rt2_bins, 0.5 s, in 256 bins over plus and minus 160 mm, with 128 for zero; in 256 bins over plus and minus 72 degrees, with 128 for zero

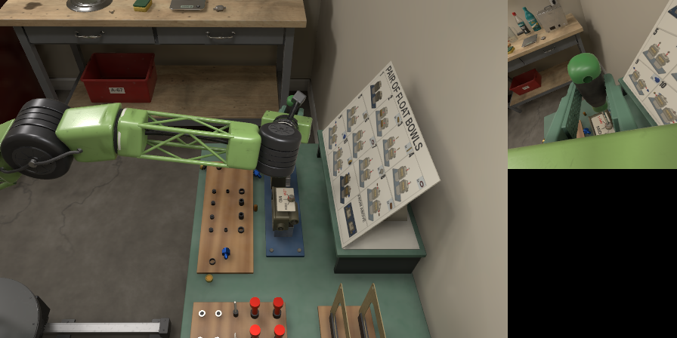R 1213 6 1193, 39 86 -34, 91 -42 0, 33. Base. Camera 955 -761 1866, 13 65 -75, 98 -19 1

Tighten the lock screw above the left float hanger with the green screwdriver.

0 129 128 128 128 128 104 255 128 128 128
